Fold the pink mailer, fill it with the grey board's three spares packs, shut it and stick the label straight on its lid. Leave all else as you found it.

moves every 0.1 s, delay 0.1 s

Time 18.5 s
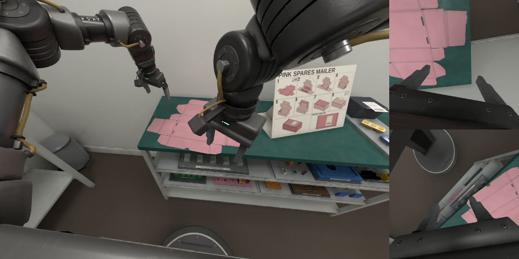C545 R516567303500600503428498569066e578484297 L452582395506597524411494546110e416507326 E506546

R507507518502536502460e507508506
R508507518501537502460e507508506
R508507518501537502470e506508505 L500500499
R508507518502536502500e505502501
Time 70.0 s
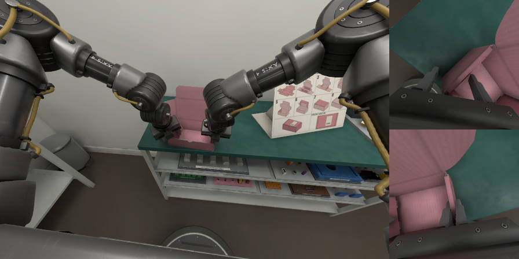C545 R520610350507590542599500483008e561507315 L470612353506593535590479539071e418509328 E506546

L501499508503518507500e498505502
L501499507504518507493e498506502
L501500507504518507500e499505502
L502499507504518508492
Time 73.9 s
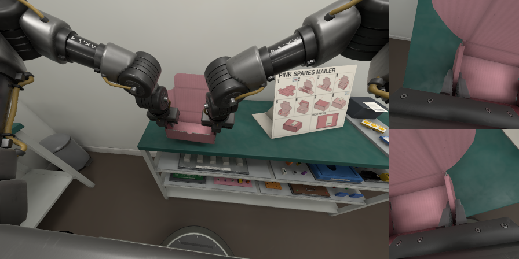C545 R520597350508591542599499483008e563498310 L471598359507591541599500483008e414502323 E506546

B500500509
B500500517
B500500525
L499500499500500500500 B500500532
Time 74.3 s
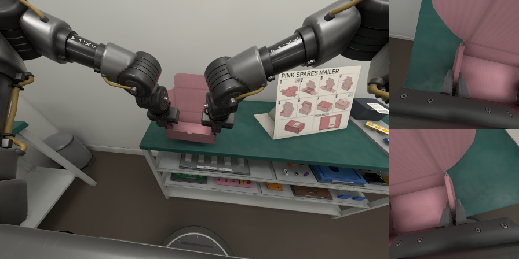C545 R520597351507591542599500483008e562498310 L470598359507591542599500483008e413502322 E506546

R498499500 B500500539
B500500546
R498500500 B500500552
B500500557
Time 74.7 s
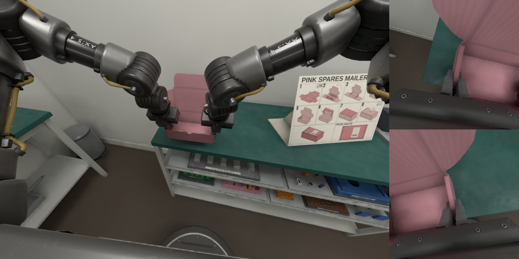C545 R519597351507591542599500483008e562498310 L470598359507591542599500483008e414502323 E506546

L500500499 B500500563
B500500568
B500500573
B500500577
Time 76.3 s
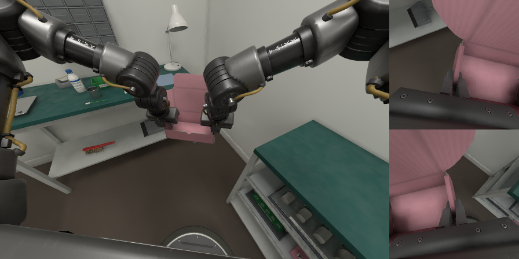C545 R519597351508591542599499483008e562498310 L470598359507591541599500483008e414502323 E506546

B500500575
B500500573
R500500500 B500500567
B500500561
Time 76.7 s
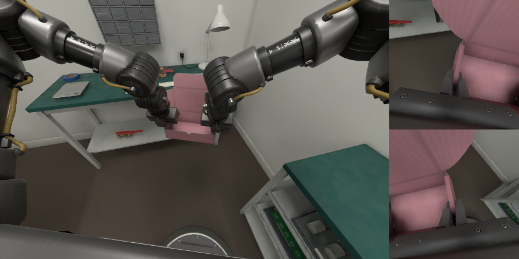C545 R519597351508591542599499483008e562498310 L470598359507591541599500483008e414502323 E506546

B500500556
L503499499 B500500551
B500500544
B500500537
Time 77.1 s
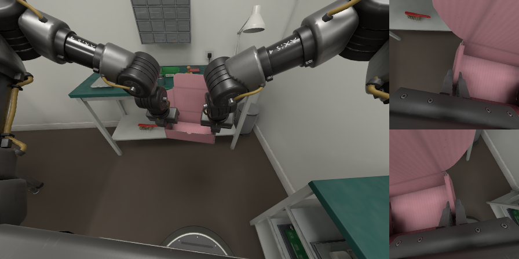C545 R519597351508591542599500483008e561498311 L470598359507591542599500483008e413502322 E506546

R501499500 B500500530
L503500499 B500500523
B500500516
R501500500 L503500500 B500500509
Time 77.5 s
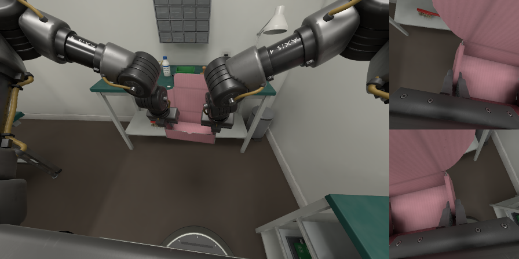C545 R520597351508591542599499483008e563498310 L470598359507591542599500483008e414502323 E506546

hold
hold
hold
hold
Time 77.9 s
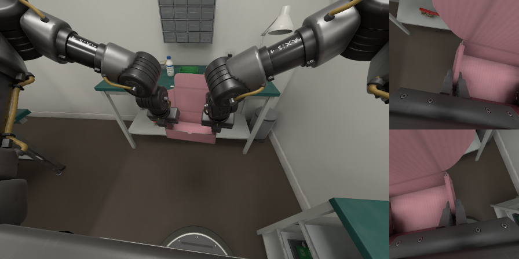C545 R520597351508591542599499483008e563498310 L471598359507591542599500483008e414502324 E506546

hold
R500500500 L500500500 B499500500
B495500500
B489500500
B483500500
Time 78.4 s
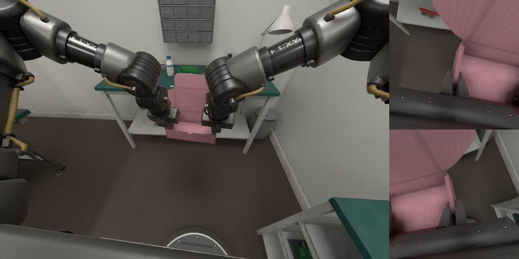C545 R520597351507591541599500483008e563498310 L471598359507591541599500483008e414502323 E506546

B478500500
B472500499
B466500499
B461500499
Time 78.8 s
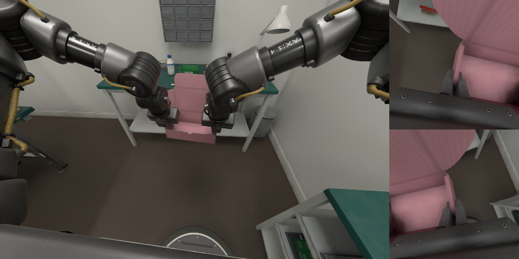C545 R520597351507591541599500483008e563498308 L471598359507591541599500483008e414502321 E506546

B456500499
B451500498
B447500498
R500499499 B443500498
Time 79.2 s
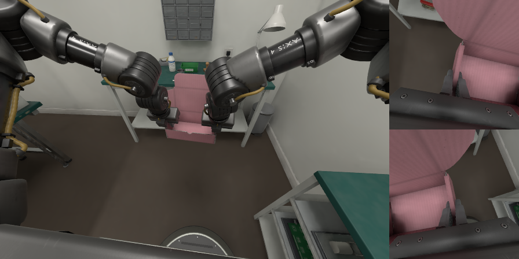C545 R520597351507591542599500483008e563498310 L471598359507591541599500483008e414502323 E506546

B439500498
B434500498
B431500498
B429500498
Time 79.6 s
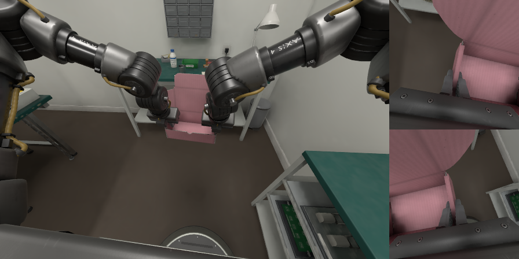C545 R520597351507591542599500483008e563498306 L471598359507591541599500483008e414502320 E506546

B427500498
B425500498
B423500498
B422500497
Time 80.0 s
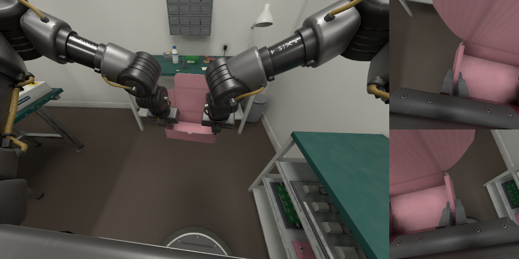C545 R520597351507591542599500483008e563498310 L471598359507591541599500483008e414502323 E506546

B422500497
B421500497
B421500498
B422500498
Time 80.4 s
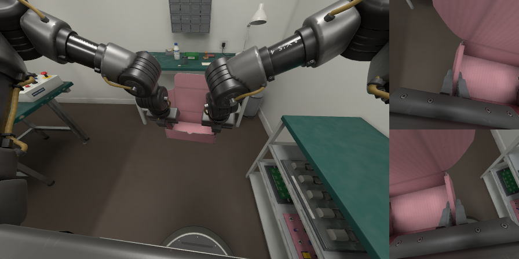C545 R520597351507591542599500483008e563498310 L471598359507591542599500483008e414502324 E506546

B425500498
B426500497
B428501497
B430501498
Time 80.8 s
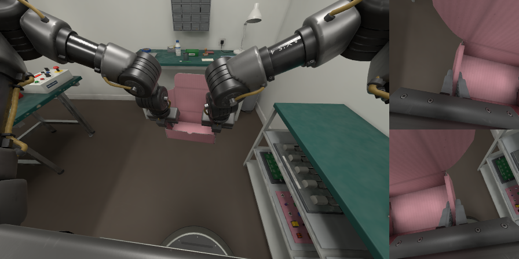C545 R520597351507591542599500483008e563498310 L471598359507591542599500483008e414502324 E506546

B432500499
B436500501
B440500499
B444500498
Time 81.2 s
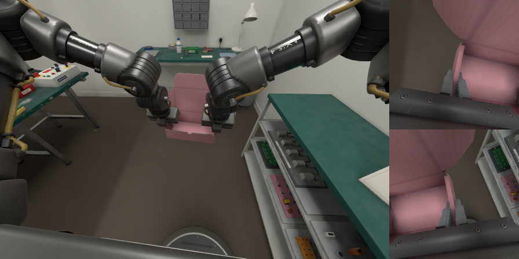C545 R520597351507591542599500483008e563498311 L471598359507591542599500483008e414502324 E506546

B448500498
B453500498
B458500499
B463500499
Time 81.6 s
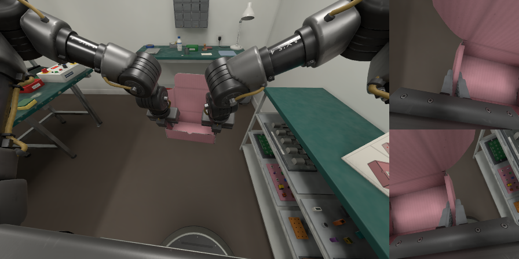C545 R520597351507591542599500483008e563498310 L471598359507591542599500483008e414502324 E506546

B469500499
B474500499
B480500500
B485500500
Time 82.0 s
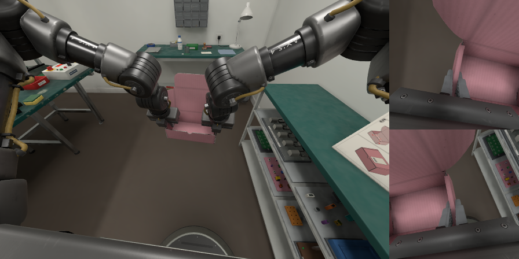C545 R520597351507591542599500483008e563498310 L471598359507591542599500483008e414502324 E506546

B491500500
hold
hold
hold
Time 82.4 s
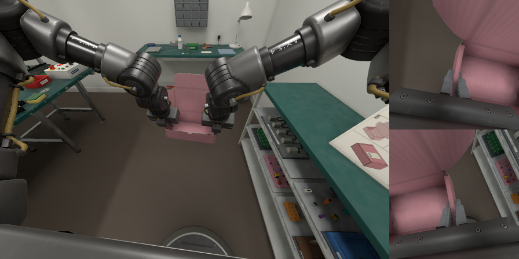C545 R520597351508591542599500483008e563498310 L471598359507591542599500483008e414502324 E506546

hold
hold
hold
B500500497
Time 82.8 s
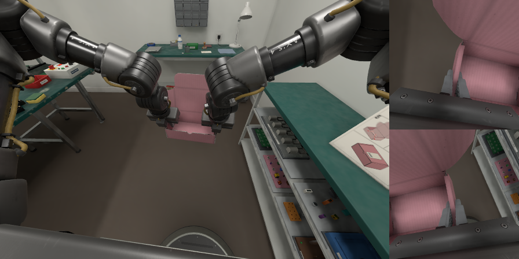C545 R520597351507591542599500483008e563498310 L471598359507591542599500483008e414502324 E506546

B500500491
B500500482
B500500473
R502500500 L502500500 B500500465
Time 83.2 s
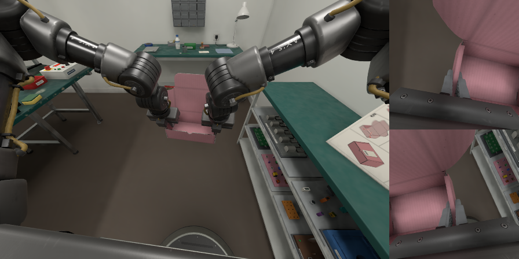C545 R520597351508591542599500483008e563498310 L471598359507591542599500483008e415502324 E506546

B500500457
B500500449
R501499499 B500500442
L501499500 B500500435
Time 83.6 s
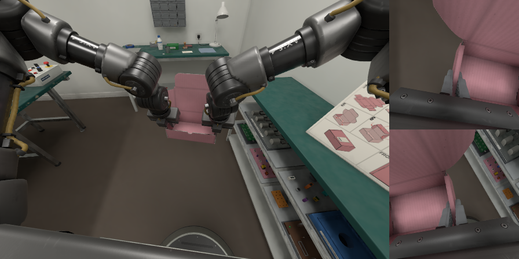C545 R520597351508591542599500483008e563498310 L471598359507591541599500483008e415503324 E506546

B500500430
B500500425
L501500500500500500500 B500500421
B500500419
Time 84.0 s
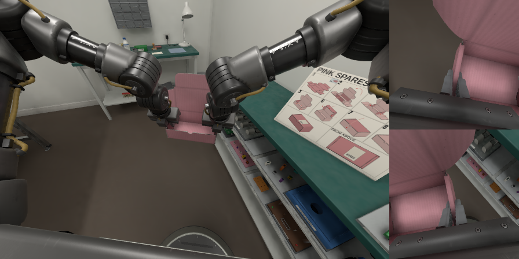C545 R520597351508591542598500483008e563498310 L471598359508591541598500483008e415502324 E506546

B500500415
B500500414
B500500413
R500500499 B500500412
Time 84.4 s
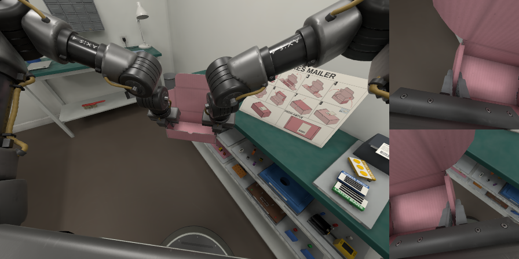C545 R520597351508591541598500483008e566498308 L471598359508591541598500483008e418503326 E506546

B500500413
B500500415
B500500420
B500500423
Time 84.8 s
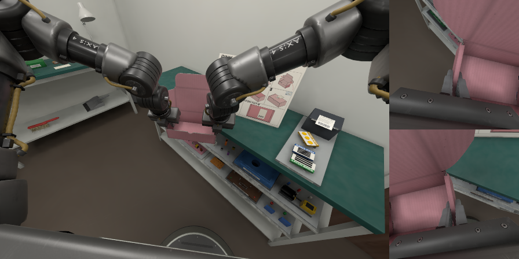C545 R520597350508591542598500483008e563498310 L471598359508591541598500482008e415503324 E506546

B500500427
R499499500 B500500431
B500500438
L499500499 B500500444
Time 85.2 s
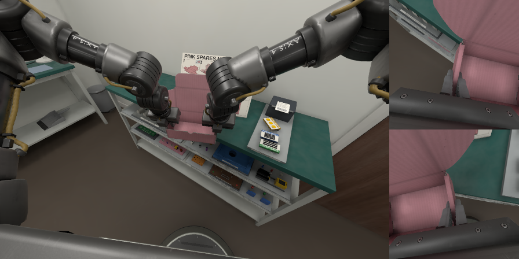C545 R520597351508591542598500483008e563498310 L471598359508591541598500483008e415503324 E506546

B500500451
B500500459
R499499500 B500500468
L499500500 B500500475
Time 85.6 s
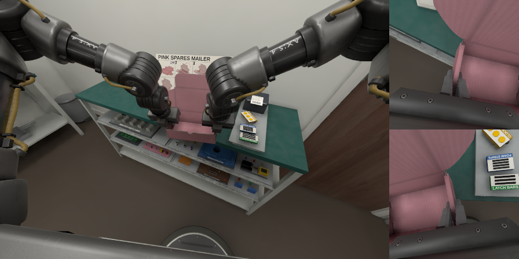C545 R520597351507591542599500483008e563498310 L471598359508591541599500483008e414503324 E506546

B500500484
R498500500 L498500499
hold
hold
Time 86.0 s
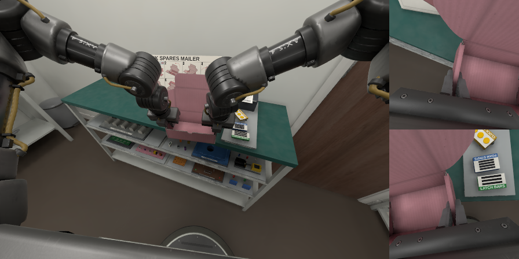C545 R520597351507591542599500483008e563498310 L471598359507591541599500483008e414503324 E506546

R500499500 L500499500
hold
hold
hold
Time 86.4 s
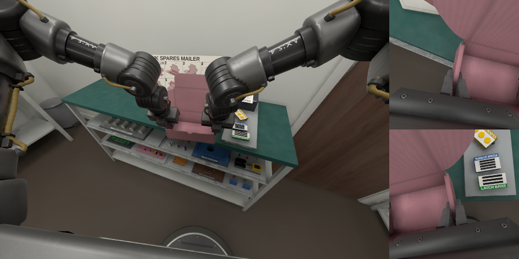C545 R520597351507591542599500483008e563498310 L471598359508591541599500483008e414502324 E506546

hold
B507500505
B517500512
B522500516
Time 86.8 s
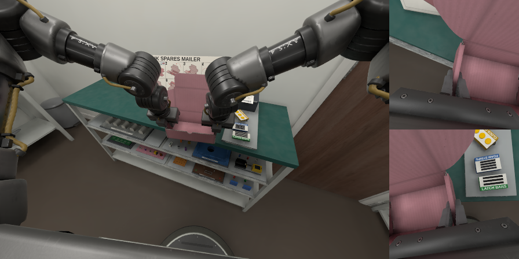C545 R520597351507590542599500483008e563498310 L471598359507590542599500483008e414503324 E506546

B517500512
hold
hold
hold
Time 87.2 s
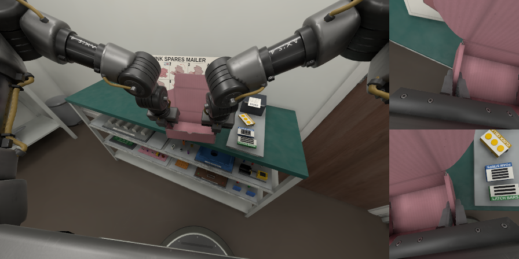C545 R520597350508591541599500483008e563498309 L471599358508591541599499483008e414502322 E506546

hold
hold
hold
hold
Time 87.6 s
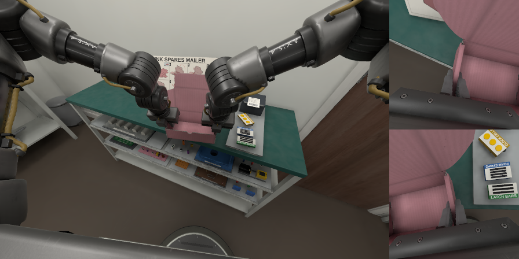C545 R520597350507591541599500483008e563498309 L471598359508591541599500483008e414502323 E506546

hold
hold
hold
R508506510500502500500 L507505510500502500500
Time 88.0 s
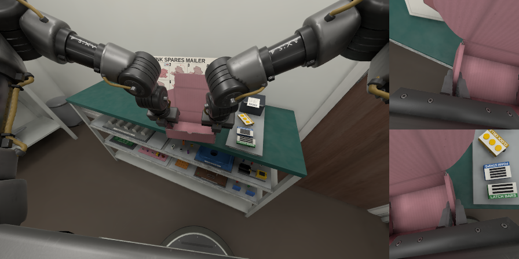C545 R520597351507591542599500483008e563498310 L471598359508591541599500483008e414502323 E506546

R517512519500504500500 L514509520500503500500
R523516525500506500500 L519512526500504500500
R524517526500507500500 L519512526500505500500
R523517524500508499500 L517511524500506499500
